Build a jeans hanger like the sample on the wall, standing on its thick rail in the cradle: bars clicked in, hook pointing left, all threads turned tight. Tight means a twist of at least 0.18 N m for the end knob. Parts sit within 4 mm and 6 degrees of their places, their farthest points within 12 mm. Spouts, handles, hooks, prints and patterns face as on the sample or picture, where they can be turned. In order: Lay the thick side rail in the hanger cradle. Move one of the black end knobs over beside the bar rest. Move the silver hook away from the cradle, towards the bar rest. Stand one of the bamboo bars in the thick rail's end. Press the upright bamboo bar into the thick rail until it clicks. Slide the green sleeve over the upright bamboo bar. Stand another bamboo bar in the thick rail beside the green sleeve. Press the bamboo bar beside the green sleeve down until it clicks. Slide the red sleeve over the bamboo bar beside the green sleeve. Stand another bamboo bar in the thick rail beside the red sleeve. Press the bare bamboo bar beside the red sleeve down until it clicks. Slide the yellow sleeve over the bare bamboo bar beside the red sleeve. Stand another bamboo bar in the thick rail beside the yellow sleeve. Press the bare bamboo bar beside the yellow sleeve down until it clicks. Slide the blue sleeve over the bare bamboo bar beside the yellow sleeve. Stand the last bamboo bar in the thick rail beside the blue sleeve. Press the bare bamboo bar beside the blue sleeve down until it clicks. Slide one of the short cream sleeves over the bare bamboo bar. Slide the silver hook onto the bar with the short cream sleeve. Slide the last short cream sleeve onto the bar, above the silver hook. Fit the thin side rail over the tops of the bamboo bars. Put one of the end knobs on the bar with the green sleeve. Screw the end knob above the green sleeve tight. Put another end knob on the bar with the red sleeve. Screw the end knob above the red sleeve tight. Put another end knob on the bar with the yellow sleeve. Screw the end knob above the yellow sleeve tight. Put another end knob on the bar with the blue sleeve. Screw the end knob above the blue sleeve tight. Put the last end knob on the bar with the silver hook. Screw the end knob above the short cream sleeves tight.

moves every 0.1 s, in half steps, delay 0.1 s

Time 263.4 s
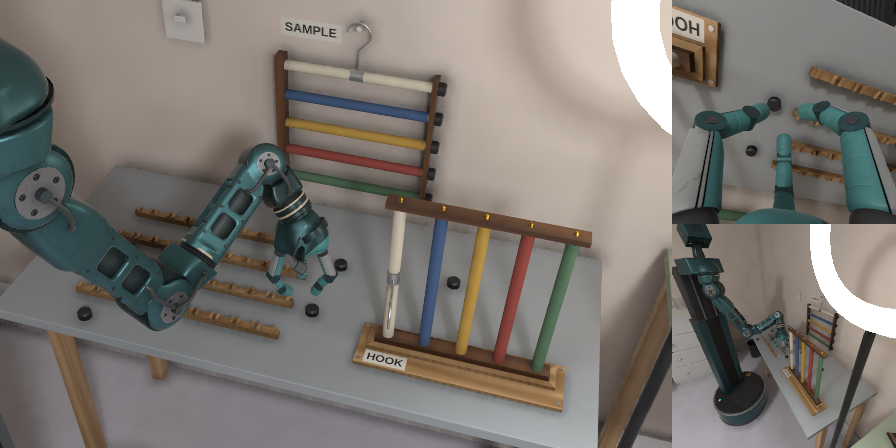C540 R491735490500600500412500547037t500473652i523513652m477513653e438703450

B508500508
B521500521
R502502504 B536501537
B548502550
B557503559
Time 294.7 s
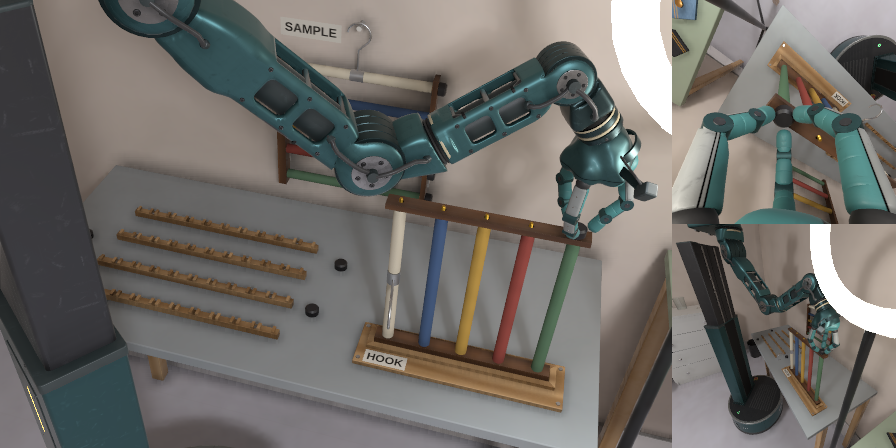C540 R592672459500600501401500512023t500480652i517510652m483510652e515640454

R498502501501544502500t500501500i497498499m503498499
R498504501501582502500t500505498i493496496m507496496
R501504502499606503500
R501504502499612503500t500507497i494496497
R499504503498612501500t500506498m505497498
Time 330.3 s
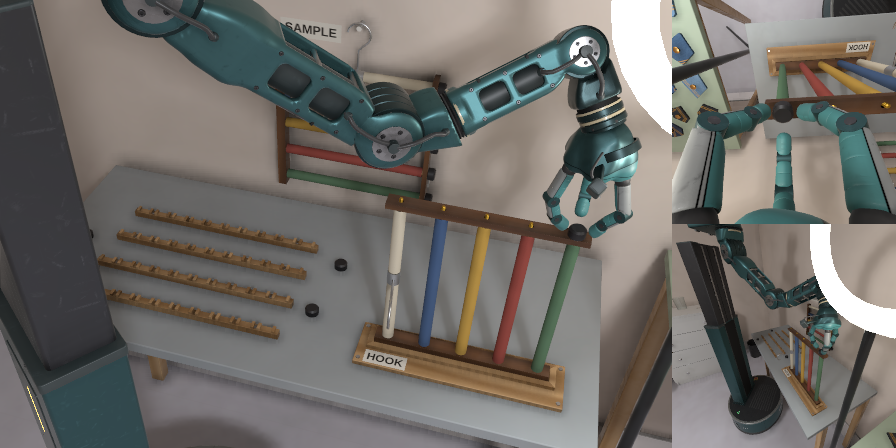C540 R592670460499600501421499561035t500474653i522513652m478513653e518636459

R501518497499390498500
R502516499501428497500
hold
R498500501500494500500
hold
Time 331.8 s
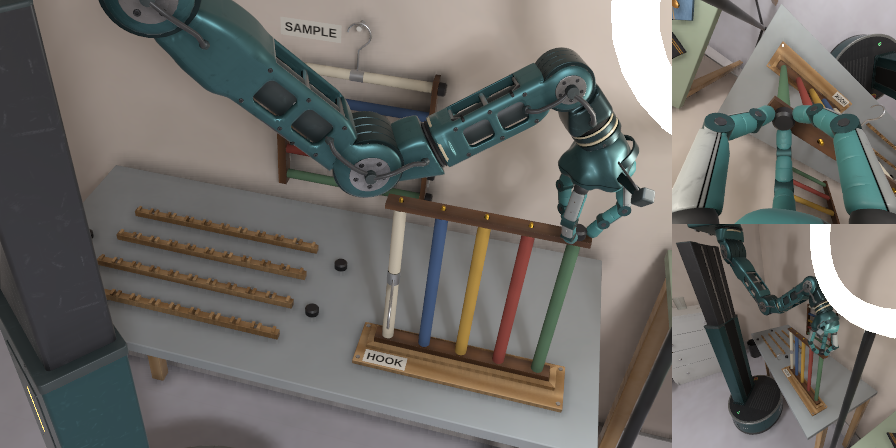C540 R592674459500600500401500515020t500481652i517510652m486508653e514641455

R500498500500558500500t500522488m526485481
R501498502500546500500i474485482
R501496502500522500500t500524486i471483479m528484479
Rt500527484i468481475m531482475
R499496498t500530482i465479472m533481472
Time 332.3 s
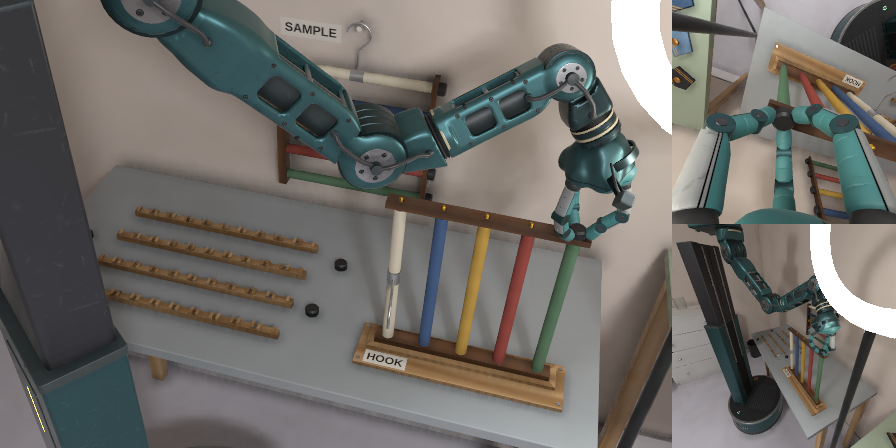C540 R592674460500600501409500542018t500482652i516509652m487508652e515639457

Ri465479472
Ri465479472
Ri466479472
R499494498
hold
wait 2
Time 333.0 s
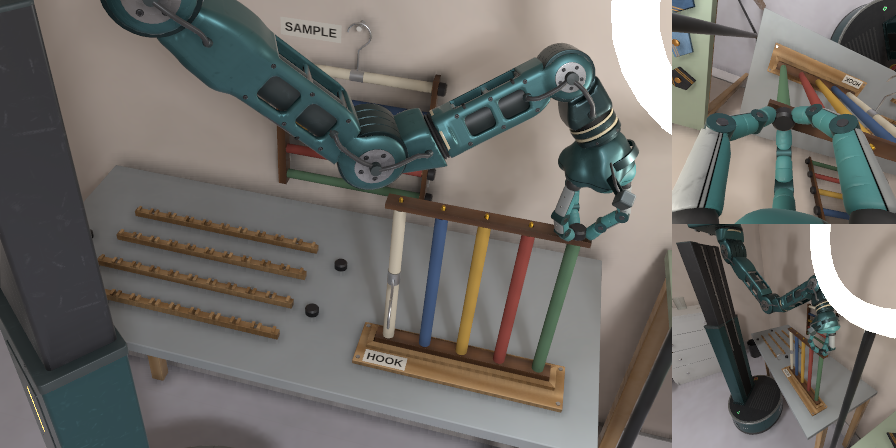C540 R592674459500600501409500541018t500482652i516509652m487508652e515640457

R500496500501536502500
R500496500501566502500
R500496500500556500500i466479471m531482474
Rt500529482i465478471m529483476
Ri464477471
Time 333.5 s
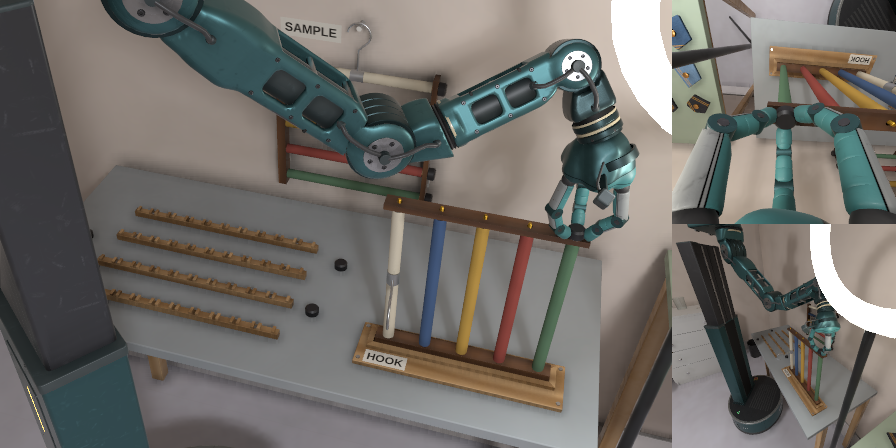C540 R593673459500600501426500567017t500483652i518510652m489507651e518636459

Ri464477471
R498498501500504500500i464477471m530483476
Ri464477471
Rt500515492i480487488m516491489
Rt500499500i499500500m501500500
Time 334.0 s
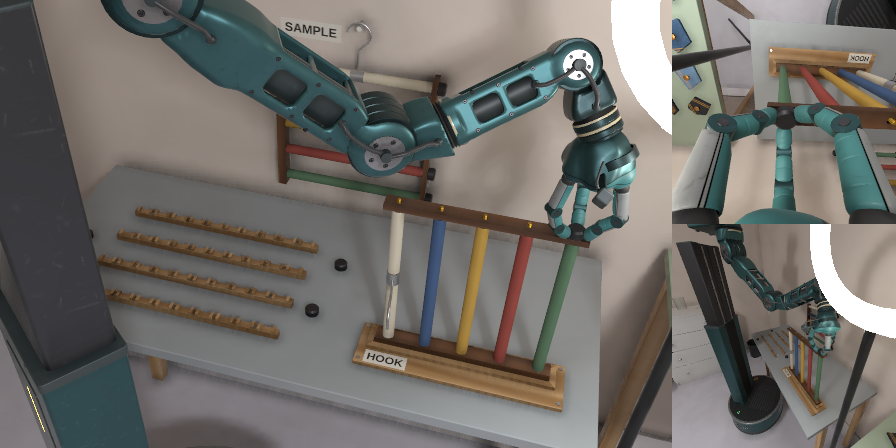C540 R592673459500600501426499567018t500483652i518510652m489507651e518636459

Ri501500500m499500500
R497500499t500499500m499501500
Rt500499499i500500499m498501499
Rt500498500i501501500m498501500
Rt500495500i503502500m493504501
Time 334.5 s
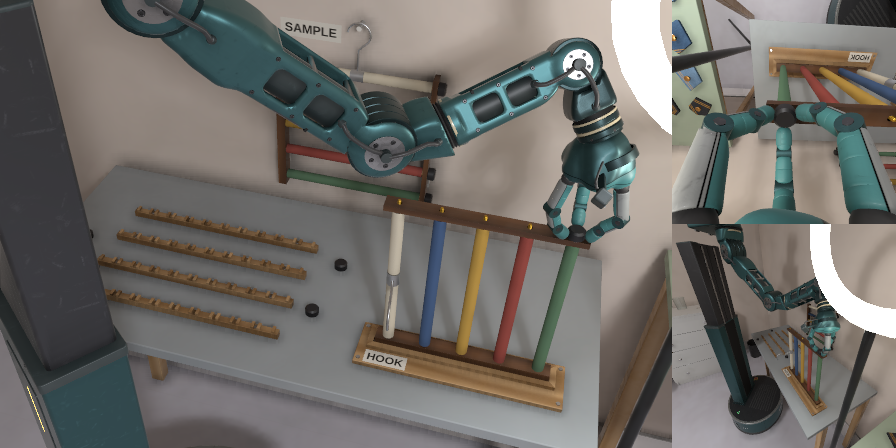C540 R592673459500600501427499568025t500478652i521512653m486508651e518636459

Rt500495500m493504502
Ri501500499m494504501
Rt500499500
Rt500501500
hold
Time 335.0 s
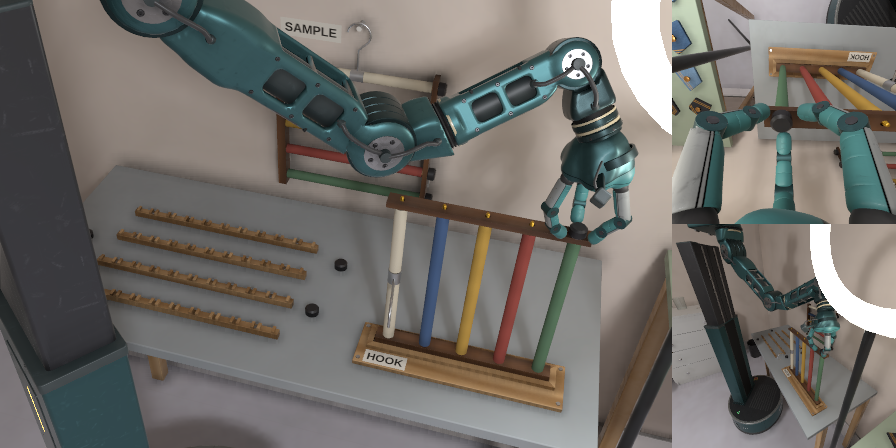C540 R592673459500600501427499568035t500473652i522513652m479512652e518636459

hold
hold
hold
R501502502
hold
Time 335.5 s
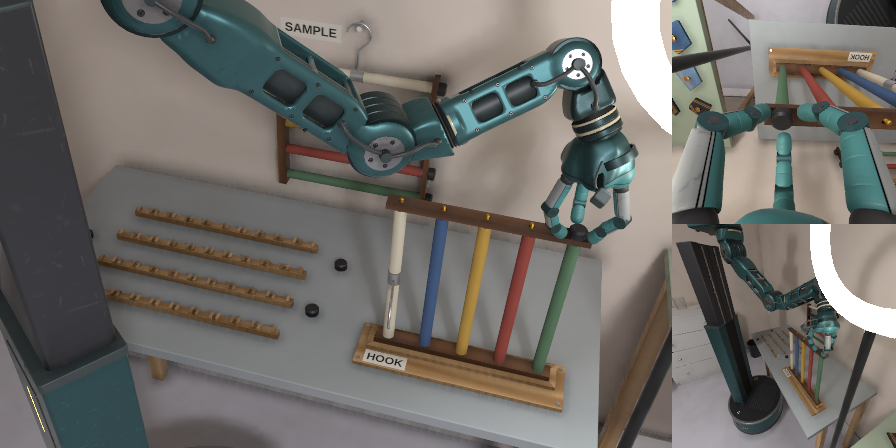C540 R592673459500600501427499568034t500474652i522513652m479512652e518636459

hold
R498500501
hold
Rt500499500i501501500m498501500
R500492500
R500482500
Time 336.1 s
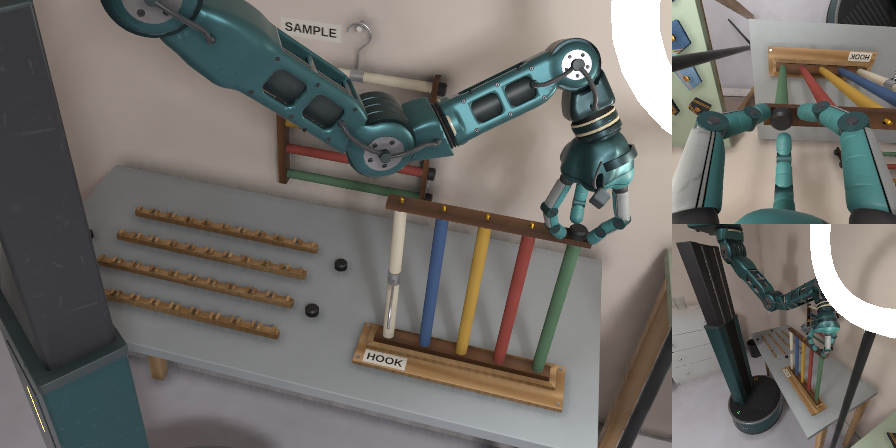C540 R592674460500600501427499568036t500474652i523513652m478513652e518636460

R502468499
R497458504500498500500
R487454527498490501500
R472460556499480503500
R457484580499470503500
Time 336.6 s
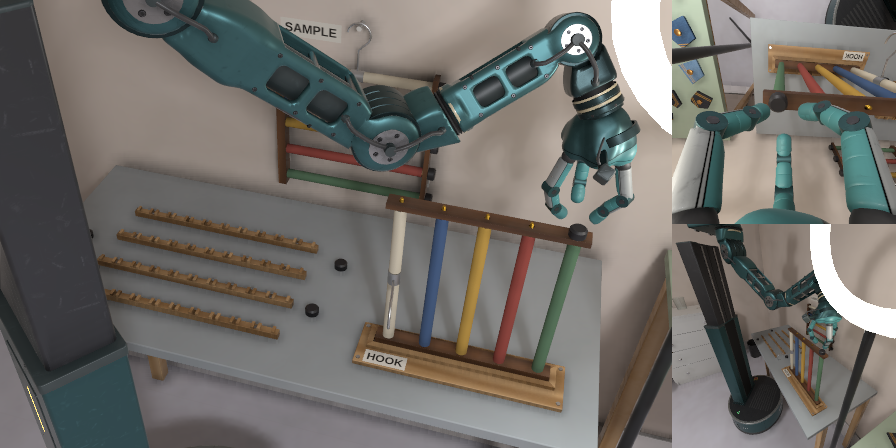C540 R590664465500600500423499563037t500474652i523513652m477513652e518635462

R449514590499466503500
R445540590499464503500
R444552584498464501500
R441562574500464500500
R441570570501466502500
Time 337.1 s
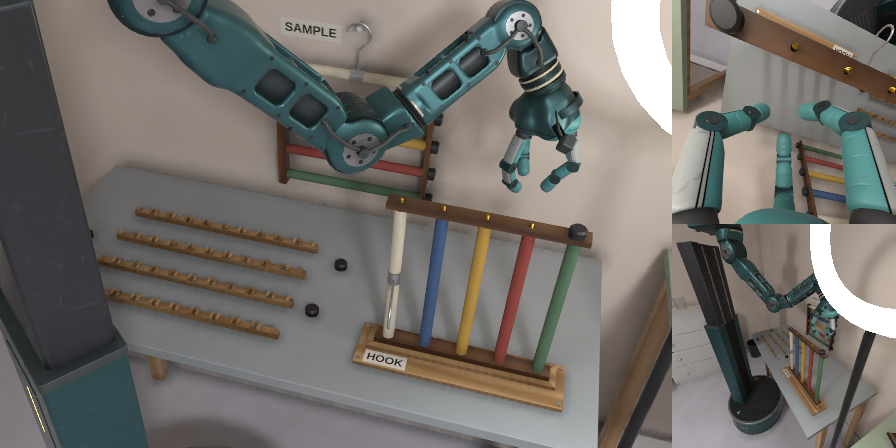C540 R577671484499600498408499539037t500474652i523513652m477513652e509642469

R441574565501466502500
R439576562500466500500
R440578559500466500500
R439578557500468500500
R438580556503468501500
